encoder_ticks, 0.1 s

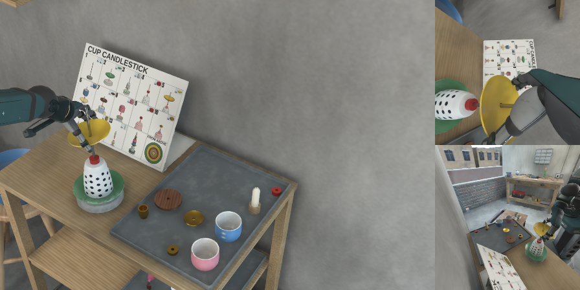R joints -44 5 112 18 -41, 456 368 242, 45 -11 -88, 25 97 0, 96, tips 16 -16 120, 21 111 121, 4 108 125. Torso joints 501. Base. Camera 332 -766 1121, 31 70 -64, 92 -38 3
1547,2104,3321,2254,1580,96,16,-16,120,21,111,121,4,108,125,501,0,0,2048

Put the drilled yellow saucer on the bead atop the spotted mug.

1546,2134,3362,2183,1580,96,13,-6,123,20,97,126,5,98,126,501,0,0,2048
